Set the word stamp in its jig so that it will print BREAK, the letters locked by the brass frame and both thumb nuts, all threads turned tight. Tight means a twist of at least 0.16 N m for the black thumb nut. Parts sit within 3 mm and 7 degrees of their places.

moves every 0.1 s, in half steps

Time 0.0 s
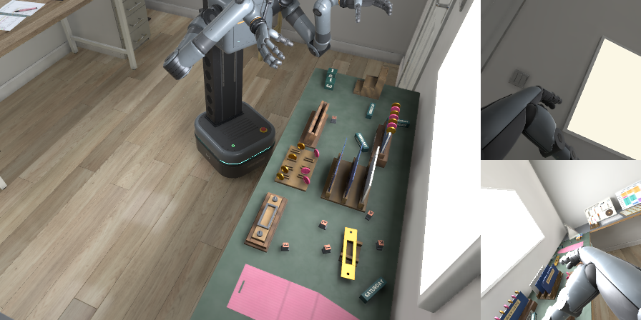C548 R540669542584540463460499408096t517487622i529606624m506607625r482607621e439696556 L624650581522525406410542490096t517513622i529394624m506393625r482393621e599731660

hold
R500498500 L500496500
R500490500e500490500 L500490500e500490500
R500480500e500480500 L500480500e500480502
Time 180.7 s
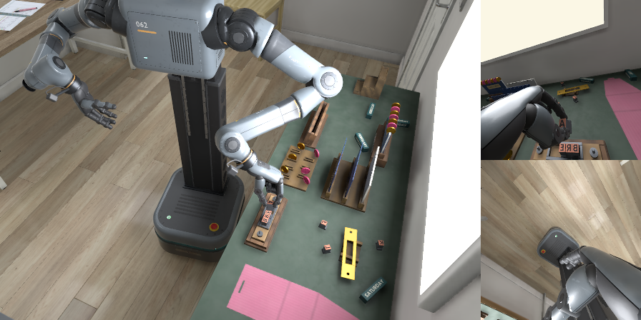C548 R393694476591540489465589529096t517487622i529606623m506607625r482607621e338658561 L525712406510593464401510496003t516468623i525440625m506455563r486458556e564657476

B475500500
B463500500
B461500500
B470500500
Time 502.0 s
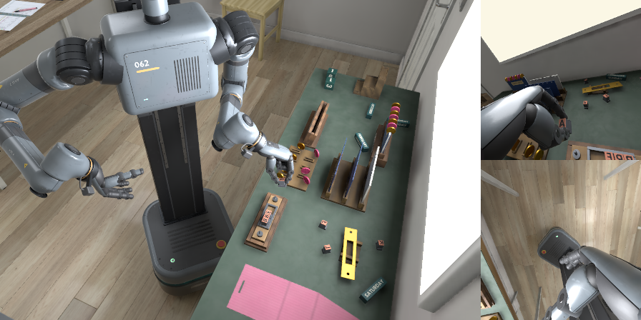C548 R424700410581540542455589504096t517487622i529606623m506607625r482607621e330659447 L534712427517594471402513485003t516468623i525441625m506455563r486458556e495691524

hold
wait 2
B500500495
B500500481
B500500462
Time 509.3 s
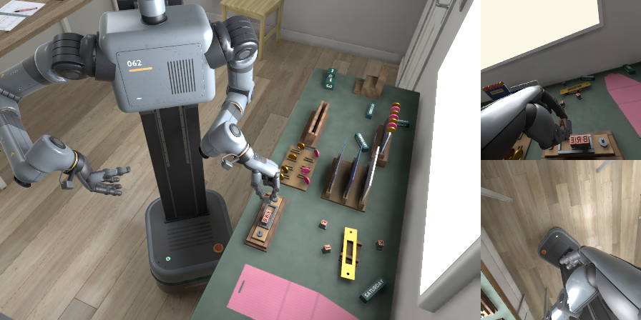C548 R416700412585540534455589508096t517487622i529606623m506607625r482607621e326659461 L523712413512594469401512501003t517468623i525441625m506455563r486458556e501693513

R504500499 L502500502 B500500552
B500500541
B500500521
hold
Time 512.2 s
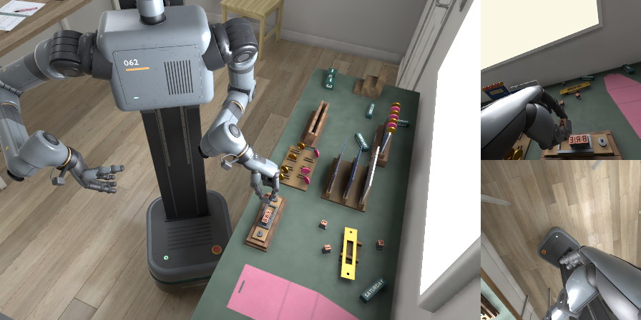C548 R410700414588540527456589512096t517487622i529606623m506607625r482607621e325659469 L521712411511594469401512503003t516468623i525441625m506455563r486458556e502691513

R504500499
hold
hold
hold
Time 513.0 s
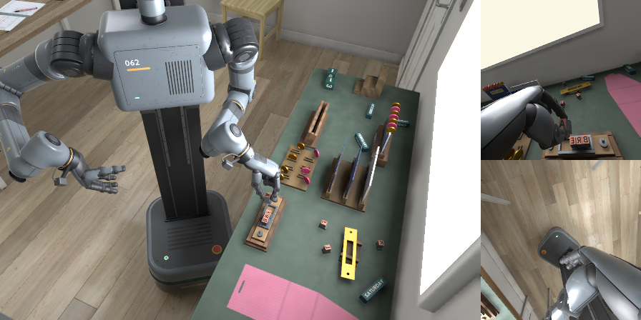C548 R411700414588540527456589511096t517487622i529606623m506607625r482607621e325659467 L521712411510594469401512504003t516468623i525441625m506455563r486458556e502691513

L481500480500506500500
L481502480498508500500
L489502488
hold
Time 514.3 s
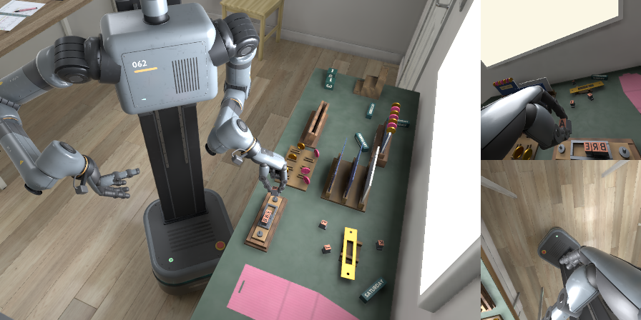C548 R423700410582540541455589505096t517487622i529606623m506607625r482607621e328659452 L529712420514594470401512493003t516468623i525441625m506455563r486458556e498693519

B500500522
L498498498
R496500501
hold
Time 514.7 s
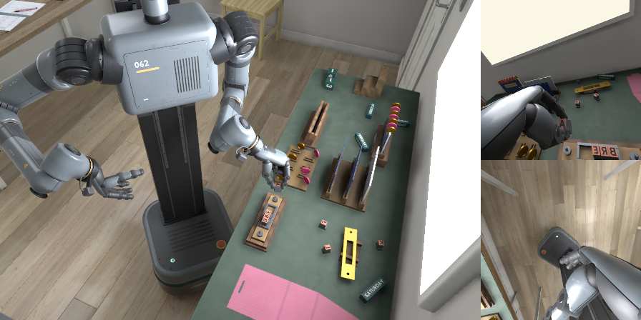C548 R424700410581540542455589504096t517487622i529606623m506607625r482607621e330659447 L530712422515594470401512491003t516468623i525441625m506455563r486458556e496693521

hold
hold
hold
hold
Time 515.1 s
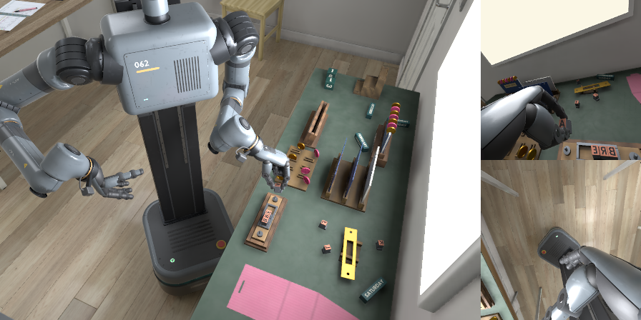C548 R424700410582540542455589504096t517487622i529606623m506607625r482607621e330659448 L530712422514594470401512491003t516468623i525441625m506455563r486458556e497693521

L507498511500496500500
L513496520502494500500
L516498525500492500500
L516502523500492500500
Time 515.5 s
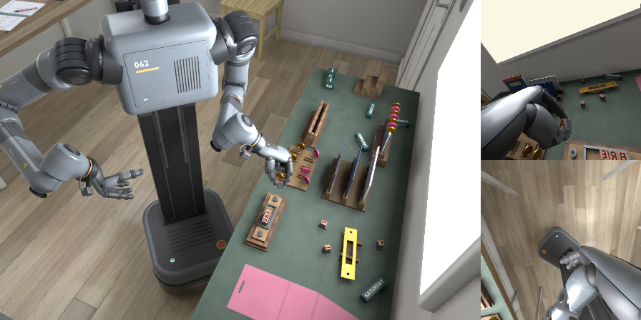C548 R424700410582540542455589504096t517487622i529606623m506607625r482607621e330659448 L533711426516594471402512486003t516468623i525441625m506455563r486458556e496692523

L509502514
hold
hold
hold
B500500495
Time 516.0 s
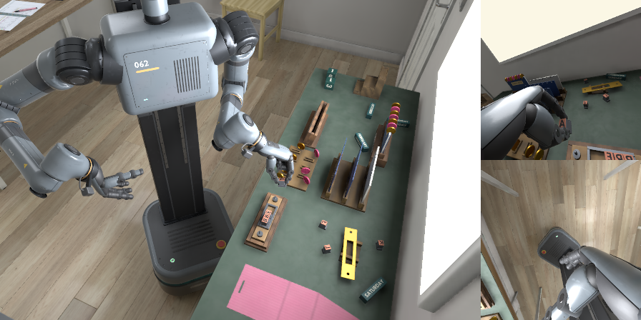C548 R424700410581540542455589504096t517487622i529606623m506607625r482607621e330659447 L534712427516594471402512485003t516468623i525441625m506455563r486458556e495691524

B500500480
B500500462
R498500500 L498500498 B500500449
R496500501 B500500449
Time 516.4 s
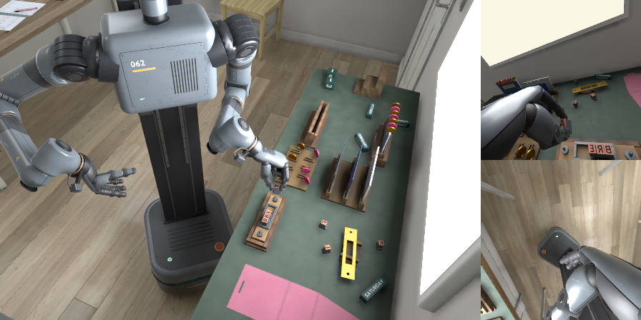C548 R417700412585540534455589508096t517487622i529606623m506607625r482607621e327659458 L528712418513594470401512495003t516468623i525441625m506455563r486458556e499691519

B500500460
B500500478
R504500499
L504500501
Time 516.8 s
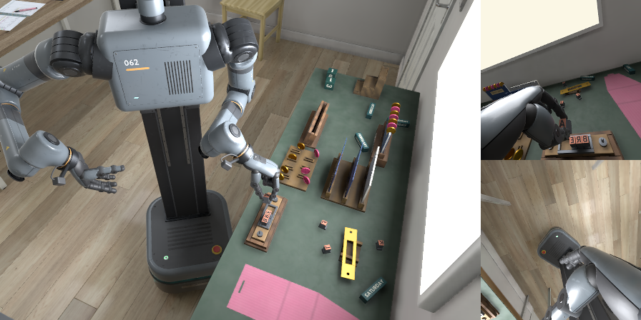C548 R411700414588540527456589512096t517487622i529606623m506607625r482607621e325659468 L521712411511594469401512503003t516468623i525441625m506455563r486458556e501691513

L502500502
hold
hold
hold
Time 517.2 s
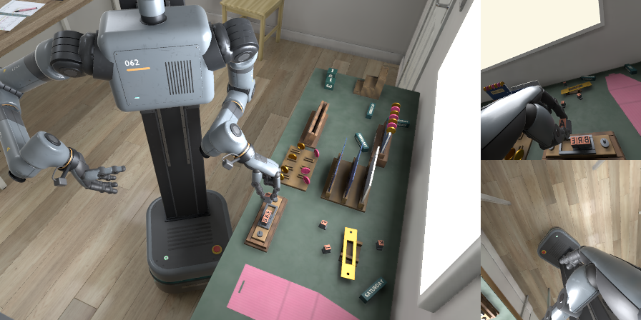C548 R411700414588540527456589512096t517487622i529606623m506607625r482607621e325659467 L522712412511594469401512502003t516468623i525441625m506455563r486458556e501691514

hold
L492498492500504500500
L484496483500506500500
L481500480500506500500
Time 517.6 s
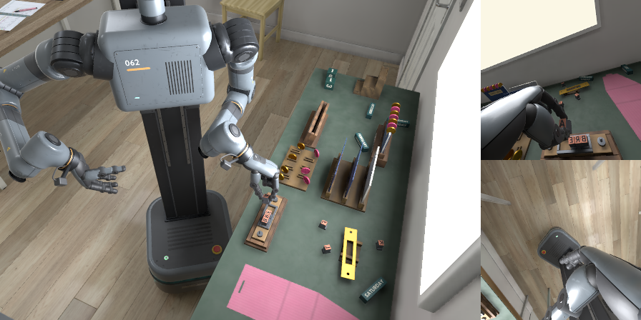C548 R411700414588540527456589511096t517487622i529606623m506607625r482607621e325659467 L520711410510594469401512505003t516468623i525441625m506455563r486458556e501692512

L481504480500508500500
L489502486
hold
hold
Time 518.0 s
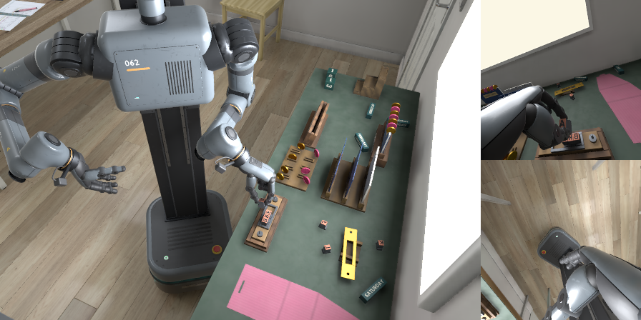C548 R411700414588540527456589512096t517487622i529606623m506607625r482607621e325659468 L518712407509594469401513508003t516468623i525441625m506455563r486458556e501693510

L500500502498500500500
hold
L500500500
B500500502
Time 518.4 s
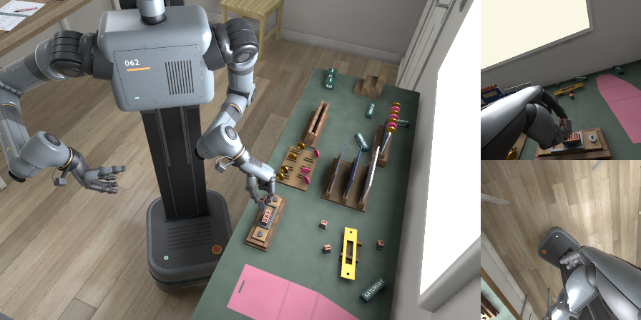C548 R411700414588540527456589512096t517487622i529606623m506607625r482607621e325659468 L518712407509594468401512508003t516468623i525441625m506455563r486458556e501693511

B500500511
B500500529
R502500500 L502500502 B500500546
B500500553
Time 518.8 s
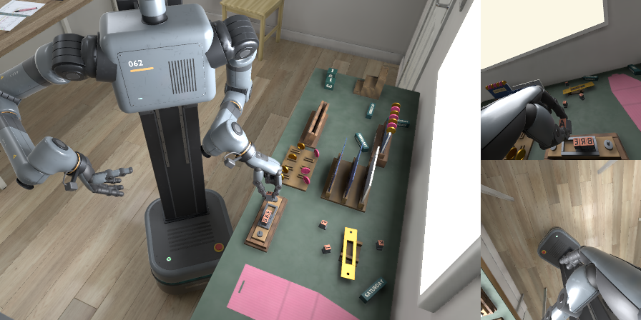C548 R418700411585540536455589507096t517487622i529606623m506607625r482607621e326659459 L525712415512594469401513498003t516468623i525441625m506455563r486458556e499693515

B500500546
B500500531
B500500512
R496500501 L496498499
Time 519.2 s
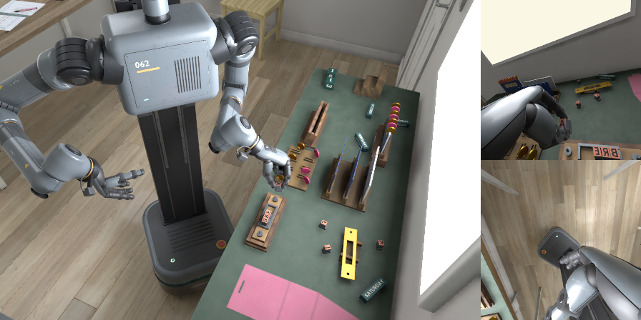C548 R424700410581540543455589504096t517487622i529606623m506607625r482607621e330659447 L531712423515594470401512490003t516468623i525441625m506455563r486458556e496693521

hold
hold
hold
hold
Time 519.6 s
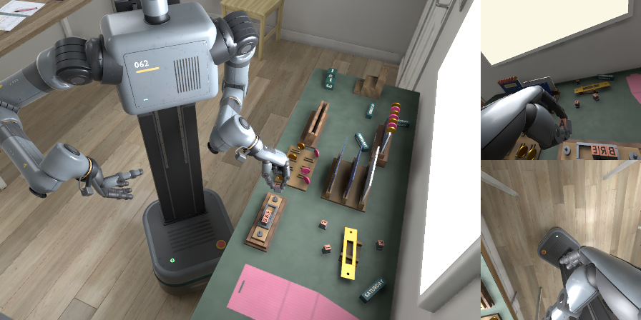C548 R424700410582540542455589504096t517487622i529606623m506607625r482607621e330659448 L530712422515594470401512491003t516468623i525441625m506455563r486458556e496693521

hold
L500500502
L507498511500496500500
L513496520502494502500
L516500523502492500500
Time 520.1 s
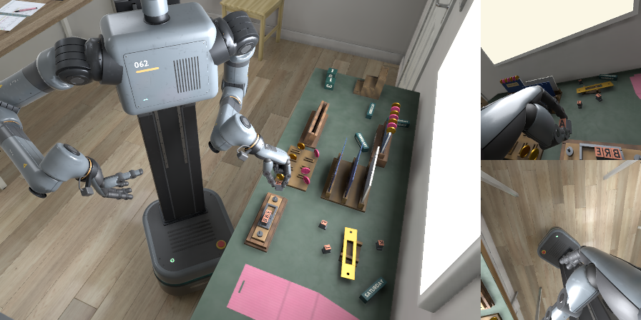C548 R424700410582540542455589504096t517487622i529606623m506607625r482607621e330659448 L531711424515594471401512489003t516468623i525441625m506455563r486458556e495692522

L516504523500492498500
L509502514
L503500505
hold
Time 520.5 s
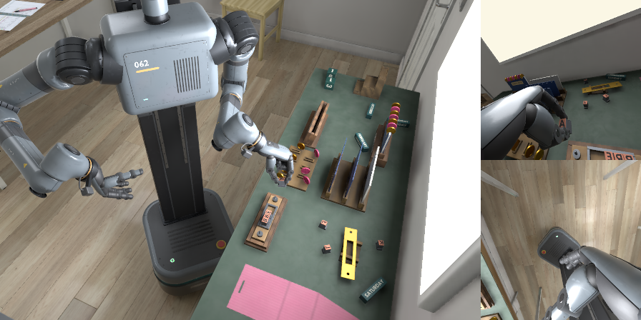C548 R424700410582540542455589504096t517487622i529606623m506607625r482607621e330659448 L534712427517594471402513485003t516468623i525441625m506455563r486458556e495691524

hold
B500500498
B500500489
B500500471
R498500500 L498500498 B500500454
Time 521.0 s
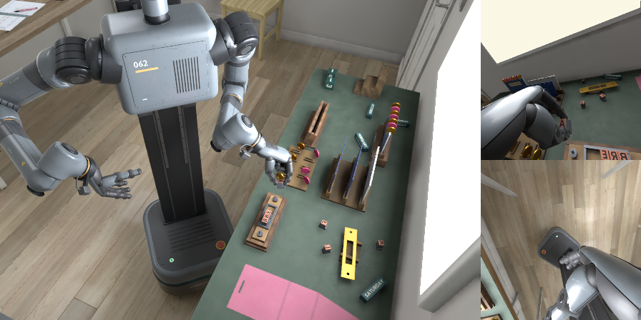C548 R421700410583540539455589505096t517487622i529606623m506607625r482607621e328659452 L532712424516594471401513489003t516468623i525441625m506455563r486458556e496691522

B500500448
B500500454
B500500469
B500500488
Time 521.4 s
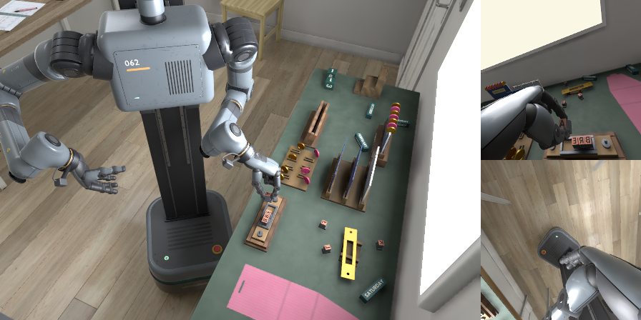C548 R411700414588540527456589512096t517487622i529606623m506607625r482607621e325659468 L522712412512594469401513502003t516468623i525441625m506455563r486458556e501691514

R504500499 L504500501t505484495
hold
hold
hold
